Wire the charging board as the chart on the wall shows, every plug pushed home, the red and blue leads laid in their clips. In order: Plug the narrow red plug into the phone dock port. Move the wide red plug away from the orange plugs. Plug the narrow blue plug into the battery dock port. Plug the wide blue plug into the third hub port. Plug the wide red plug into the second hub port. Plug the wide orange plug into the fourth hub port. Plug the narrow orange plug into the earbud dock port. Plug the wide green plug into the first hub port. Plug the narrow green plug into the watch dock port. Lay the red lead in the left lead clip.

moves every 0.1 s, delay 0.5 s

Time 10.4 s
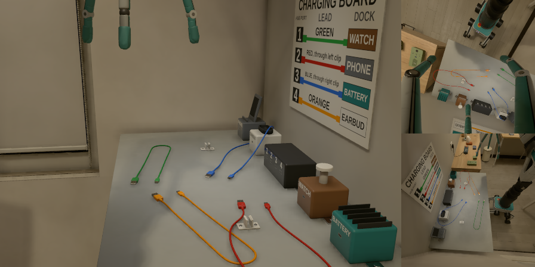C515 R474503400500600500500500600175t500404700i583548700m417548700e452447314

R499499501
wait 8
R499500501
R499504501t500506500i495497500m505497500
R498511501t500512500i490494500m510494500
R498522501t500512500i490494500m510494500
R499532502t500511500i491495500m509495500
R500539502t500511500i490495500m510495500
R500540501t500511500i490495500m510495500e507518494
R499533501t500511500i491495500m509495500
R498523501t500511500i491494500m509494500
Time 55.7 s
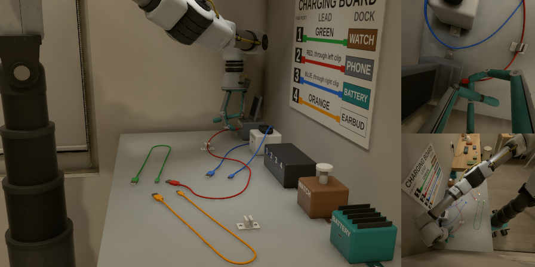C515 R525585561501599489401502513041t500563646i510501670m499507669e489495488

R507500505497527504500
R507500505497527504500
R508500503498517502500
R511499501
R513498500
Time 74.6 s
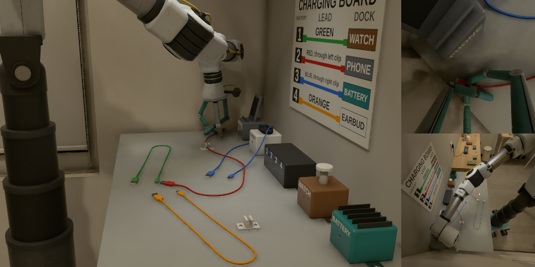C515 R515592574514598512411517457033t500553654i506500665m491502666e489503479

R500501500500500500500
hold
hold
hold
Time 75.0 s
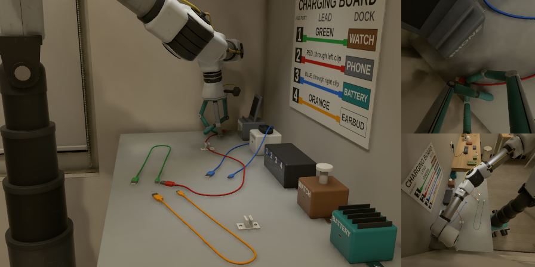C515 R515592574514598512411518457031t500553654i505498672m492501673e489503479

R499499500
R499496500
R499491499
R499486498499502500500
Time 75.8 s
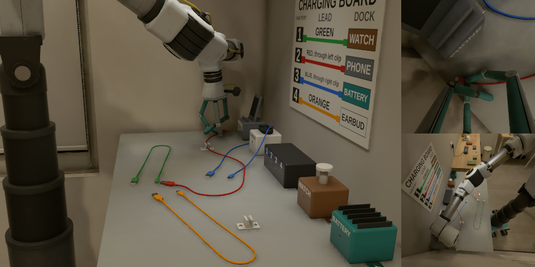C515 R515592574514598512411517457031t500553654i504498672m493501672e489503479

R496496479490518504500
R496496479491517504500
R497496483492514504500
R497497488495510503500
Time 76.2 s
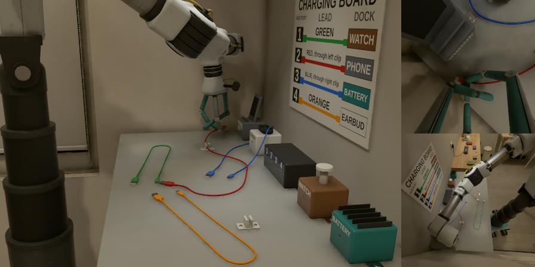C515 R515587571513599507408515464031t500553654i504498672m493501672e491501478

R498498493497506502500
hold
R499499499499501500500
hold
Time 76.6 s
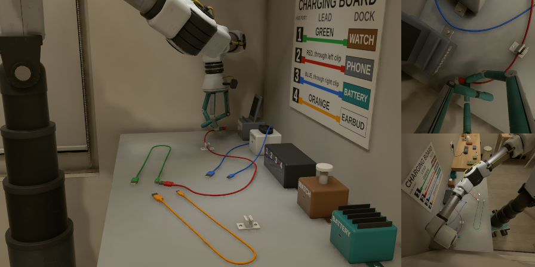C515 R513586563509599494402507482031t500553654i504498672m493501672e491500480

hold
R497500501500495499500
R495500501500490498500e498504498
R491501502501480497500
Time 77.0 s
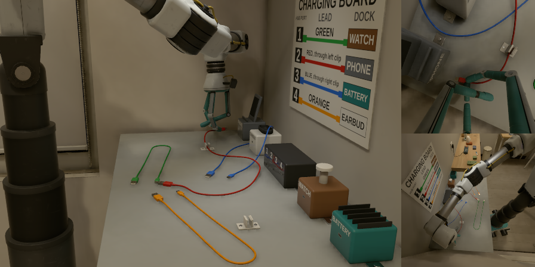C515 R513586560506599491401505489031t500553654i504498672m493501672e491500480

R488501503501472496500
R486502503501465496500
R485502504502461496500
R484502503502460496500
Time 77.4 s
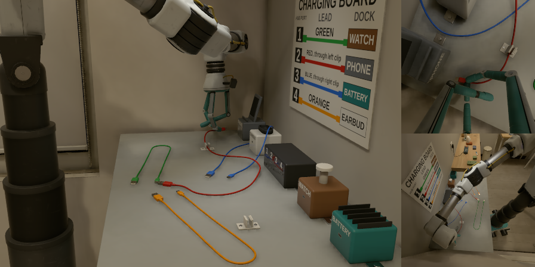C515 R513586560507599490401505487031t500553654i504498672m493501672e491499480

R484502503503460496500
R484502503503460497500
R484502502503460497500
R484502500502460497500
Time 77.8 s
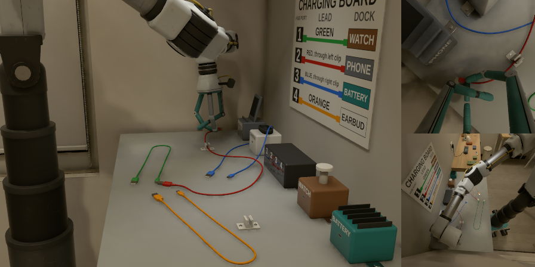C515 R510587561513599495411510455031t500553654i504498672m493501672e491501477

R483502498501460497500
R484501497500460497500
R484501496500459497500
R484501496500459497500
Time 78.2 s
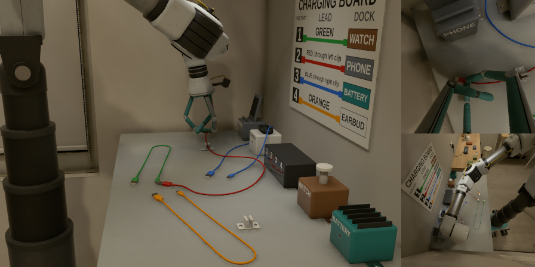C515 R505588563518598506442515420031t500553654i504498672m493501672e494502471

R484501495500460497500
R484501495501460497500
R484501494501460497500
R484501495501460497500e505497485
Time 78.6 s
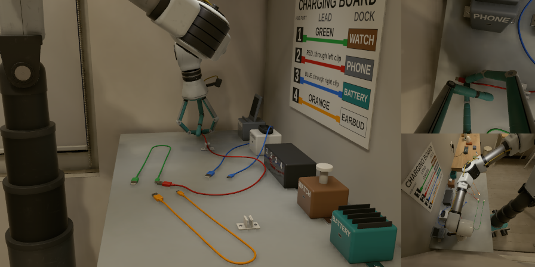C515 R500588563516597515486517402031t500553654i504498672m493501672e497501465

R485501495501463498500
R488502497501472498500
R493503498501482499500
hold
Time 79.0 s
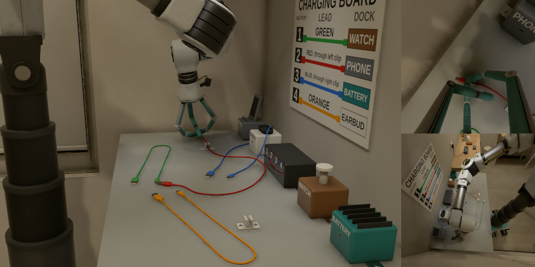C515 R494589562511597522534517407031t500553654i504498672m493501672e500499460

R499501500
hold
R498500500500500500500
hold
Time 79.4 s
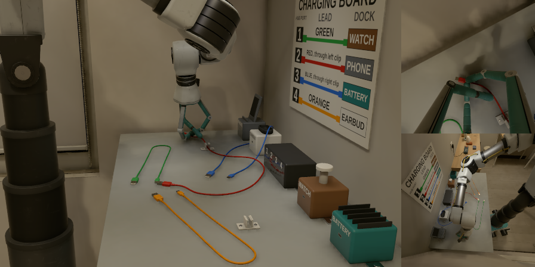C515 R489590560504596527568517428031t500553654i504498672m493501672e501498456

Rt500484507i497503495m506500495
R499498500t500451513i502507494m502503494
Rt500438513i507511493m496507493
R500496500t500449507i510513495m491509495
R499495501t500472503i508509499m492509499
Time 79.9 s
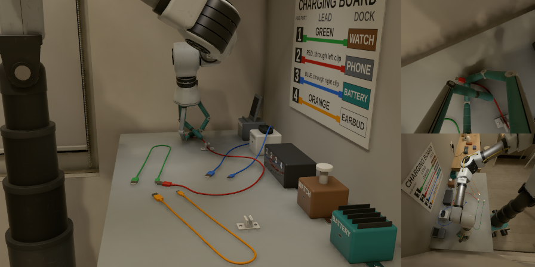C515 R489591560503596527571517432031t500553654i504498672m493501672e501498456

R499492501499500501500t500490500i504501502m496502502
R498490501497500503500t500498499
R499486501495501505500
R499484500493501507500i499499501
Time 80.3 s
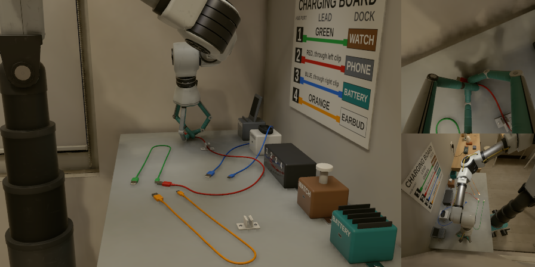C515 R489590560503596527571517432007t500512664i509503667m492501667e501498455

R499481500491501509500
R499480500490501511500
R499482501492501508500
R499487500
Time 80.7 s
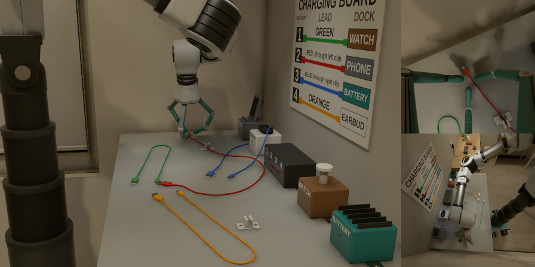C515 R489588560501597526571517432023t500483668i516510667m485509667e502497456

hold
R498496500
hold
hold
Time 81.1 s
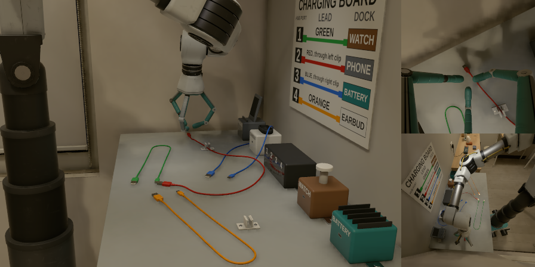C515 R488583559492598517568518429022t500483668i515509668m485509667e502494460

hold
hold
hold
hold
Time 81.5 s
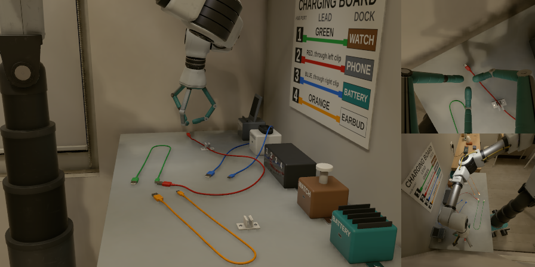C515 R488580559489598513567517428022t500483668i515509668m485509667e503493462

hold
hold
R499499502501503501500t500502500i498498500m502499500
R500500504502508502500t500505498i495497498m505497498
